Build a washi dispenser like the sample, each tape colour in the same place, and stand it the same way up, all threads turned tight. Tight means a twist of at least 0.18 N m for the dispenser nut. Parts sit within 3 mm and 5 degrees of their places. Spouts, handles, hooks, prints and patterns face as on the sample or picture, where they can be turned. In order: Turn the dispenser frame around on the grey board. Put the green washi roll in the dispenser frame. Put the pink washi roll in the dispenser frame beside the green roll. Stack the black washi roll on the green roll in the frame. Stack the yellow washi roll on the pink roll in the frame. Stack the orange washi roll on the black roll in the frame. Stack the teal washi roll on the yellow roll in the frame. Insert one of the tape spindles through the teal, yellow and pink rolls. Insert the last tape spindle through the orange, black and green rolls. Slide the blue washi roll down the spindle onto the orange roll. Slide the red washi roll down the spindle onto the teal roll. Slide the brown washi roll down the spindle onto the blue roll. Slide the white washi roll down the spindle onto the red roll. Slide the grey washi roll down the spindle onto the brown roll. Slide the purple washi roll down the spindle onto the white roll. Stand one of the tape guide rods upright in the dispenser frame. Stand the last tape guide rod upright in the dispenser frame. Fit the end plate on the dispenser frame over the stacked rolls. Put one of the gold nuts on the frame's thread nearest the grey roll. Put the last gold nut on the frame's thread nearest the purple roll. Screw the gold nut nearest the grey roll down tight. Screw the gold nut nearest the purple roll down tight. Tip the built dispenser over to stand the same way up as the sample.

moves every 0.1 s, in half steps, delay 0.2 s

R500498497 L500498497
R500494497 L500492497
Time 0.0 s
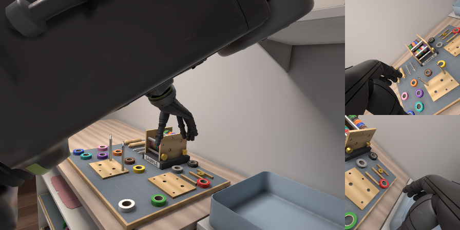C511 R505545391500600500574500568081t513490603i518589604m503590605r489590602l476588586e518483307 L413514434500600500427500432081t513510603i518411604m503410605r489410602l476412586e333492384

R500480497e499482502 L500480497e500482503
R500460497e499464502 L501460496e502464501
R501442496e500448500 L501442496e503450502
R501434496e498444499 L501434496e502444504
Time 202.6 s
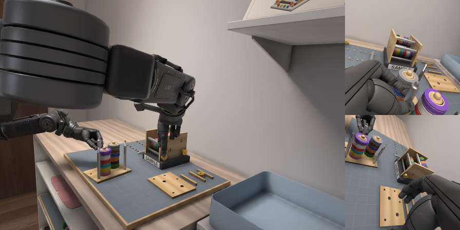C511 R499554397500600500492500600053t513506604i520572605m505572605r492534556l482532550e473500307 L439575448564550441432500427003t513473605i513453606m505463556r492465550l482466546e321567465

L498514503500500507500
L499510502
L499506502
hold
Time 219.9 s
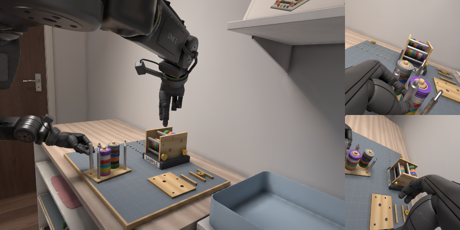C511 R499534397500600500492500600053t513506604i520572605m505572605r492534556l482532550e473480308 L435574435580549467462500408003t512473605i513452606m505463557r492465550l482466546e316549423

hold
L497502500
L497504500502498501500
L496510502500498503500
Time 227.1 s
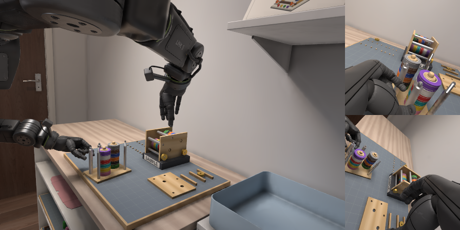C511 R501537404507599508468495595052t513507604i517572606m503571605r490573602l477574592e478481314 L431578438579552467462499407015t513480604i513441605m506463562r492467555l482467549e313548424

R512608545515452483500 L475450561
R512614545515452483500 L481434588
R512616545514452481500 L486426608
R513618544514452481500 L485432623
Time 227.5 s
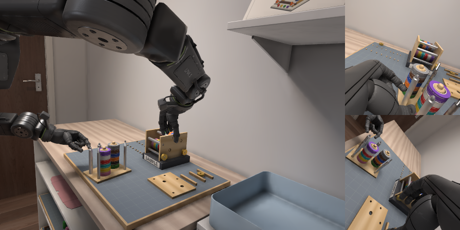C511 R504553412512598518443492582052t513507604i517572606m503571605r490573602l477574592e485485324 L427572446579552467463499407015t513480604i513441605m506463562r492467555l482467549e309546434

R513618544514452481500 L485448633e487472644
R513616544515454483500 L485466637
R511612543515454483500e507574592 L485482637
R510598537513460485500 L485490623
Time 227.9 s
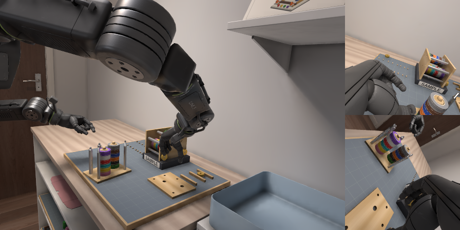C511 R507572419515595529423493564052t513507604i517572606m503571605r490573602l477574592e489495338 L425563466579552467462499407015t513480604i513441605m506463562r492467555l482467549e306543456

R506574529509470487500 L488496595
R504548518507480490500 L491496563
R501524508 L494498533
hold
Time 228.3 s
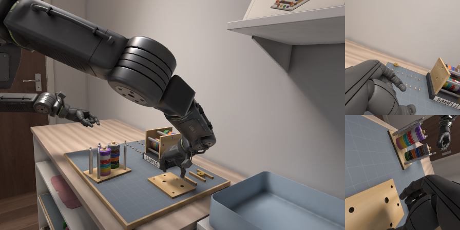C511 R508585425515592537412495548052t513507604i517572606m503571605r490573602l477574592e489505349 L424562483579552467462499407015t513480604i513441605m506463562r492467555l482467549e305536469

hold
hold
hold
R497508500
R497516500
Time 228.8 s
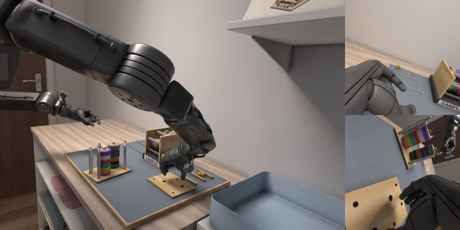C511 R508587425515591538411495546052t513507604i517572606m503571605r490573602l477574592e488506350 L423562485579551467462499407015t513480604i513441605m506463562r492467555l482467549e305536471

R499524502
R500526500
R499524502
R498518499
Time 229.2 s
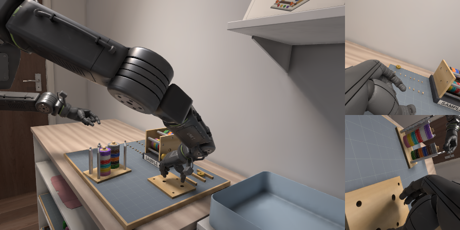C511 R508590426515591538411495546052t513507604i517572606m503571605r490573602l477574592e488508352 L423562485579552467462499407015t513480604i513441605m506463562r492467555l482467549e305536471

R498514499
hold
R502506494
R507504487
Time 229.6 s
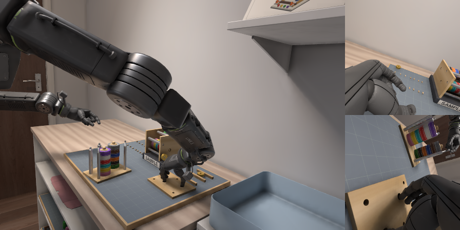C511 R508593425515591538411496546052t512507604i517572606m503571605r490573602l477574592e487510353 L423562485579551467462499407015t513480604i513441605m506463562r492467555l482467549e305536470

R513504475499500502500
R520502462
R525500452t503497501
R530500445500498500500e494508481
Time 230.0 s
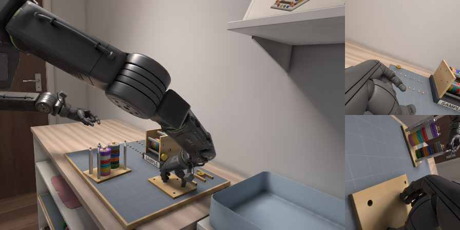C511 R510593423515591538411496546050t510509604i517572606m503571605r490573602l477574592e487510352 L423562485579551467462499407015t513480604i513441605m506463562r492467555l482467549e305536471

R530500442t504496501e492512480
R528502444
R528502444t504497500
R529502447t505497500
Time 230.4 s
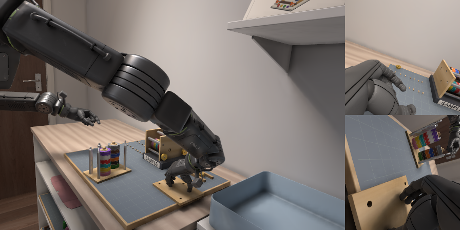C511 R514593415515591538411495545052t511507605i517572606m503571605r490573602l477574592e486511349 L423562485579551467462499407015t513480604i513441605m506463562r492467555l482467549e305536471

R522502456t503501500i500499500m500499500
R516502467t502506500i500496500m500498500
Rt502511499i500494499m500496499r500493500l500494500
Rt501507500i500495500m500497500
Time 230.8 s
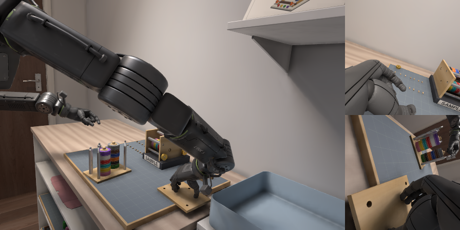C511 R518593408515591538411496545049t512509605i517571606m503571605r490573602l477574592e485511347 L423562485579552467462499407015t513480604i513441605m506463562r492467555l482467549e305536471

Ri500494500m500497500r500492500l500493500
Rt501501500i501495500l500496500
Rt501500500
R500500497t501499500i501496500
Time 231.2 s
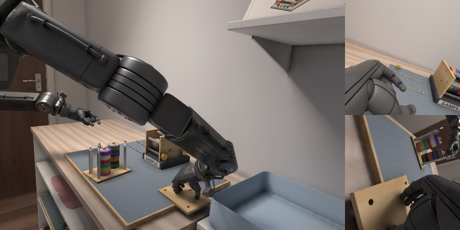C511 R519593407514591538411495545044t512512605i517571605m503567605r490564602l477566592e485512347 L423562485579552467462499407015t513480604i513441605m506463562r492467555l482467549e305536471

R500496497i500497500m500501500
R500488497t501500500
R498476499t501500500i500498500
R498460499t501498500i500501500m500504500r500506500l500503500
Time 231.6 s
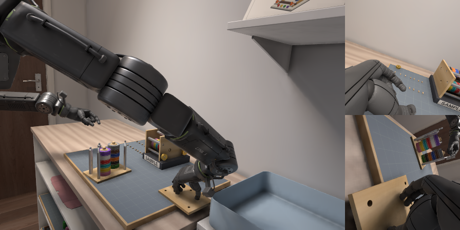C511 R519593406514591538411495545045t512510605i517570605m503567605r490563602l477565592e485511347 L423562485579552467462499407015t513480604i513441605m506463562r492467555l482467549e305536471

R498458499t500498500i500502500m500503500r500508500l500507500
Rt500497500i500503500m500504500r500508500l500508500
Rm500502500l500505500
R497494500
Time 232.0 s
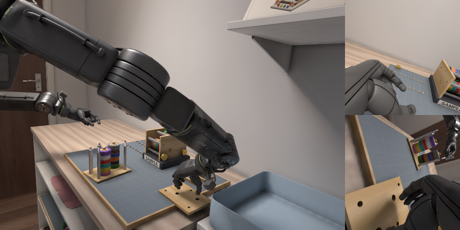C511 R519587406515591538411496545049t513509605i517571605m503571605r490570602l477572592e486508343 L423562485579552467462499407015t513480604i513441605m506463562r492467555l482467549e305536471

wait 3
R496498499499500502500
R491500499495504504500
R483502500489508509500
R474502498482514514500e496506495
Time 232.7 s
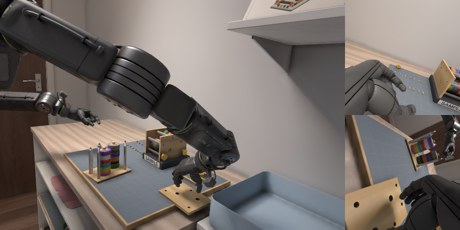C511 R519587406514592538411495545052t513507605i517572605m503572605r490572602l477573592e486508343 L423562485579552467462499407015t513480604i513441605m506463562r492467555l482467549e305536471

R465502497477520518500e494514491
R459500495472526522500e489516482
R457496494465534524500e487518481
R457492494461540523500e486516478
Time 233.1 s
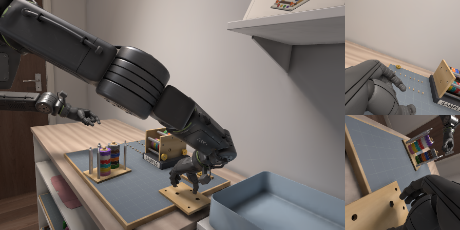C511 R515587406509596528415493553052t513507605i517572605m503572605r490572602l477573592e485509341 L424562485579552467462499407015t513480604i513441605m506463562r492467555l482467549e305536471

R460486493458548521500e484516474
R467480494455558517500e482514470
R476472492455568514500e480514466
R486464495457576508500e480514466
